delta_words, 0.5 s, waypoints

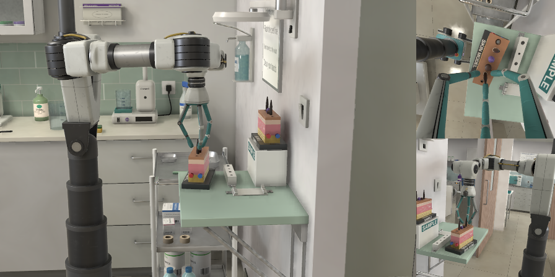R -36 468 1868, 2 100 -2, 96 -2 -27, 30, tips 0 -22 199, 18 10 200, -19 11 200. Base. Camera 611, 0 23 97, 100 0 0

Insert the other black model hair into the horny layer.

R left 3 up 79 near 62 tipaway 2 tipright 7 open 19t500491500i508506499m492505500
